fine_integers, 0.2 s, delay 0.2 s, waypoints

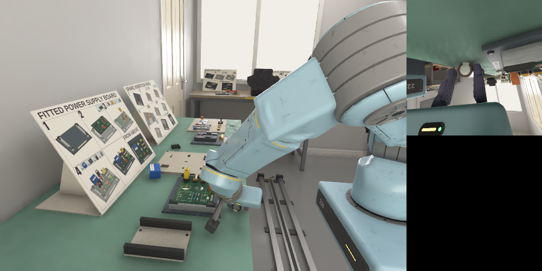R 426 -14 13, -12 -61 -79, 98 -20 0, 33. Camera 433 580 383, 12 -95 -29, -99 -13 2
42563,-1350,1295,20343,16703,-7069,3266

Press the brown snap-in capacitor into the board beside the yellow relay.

42365,-1376,1095,20348,16711,-7064,0
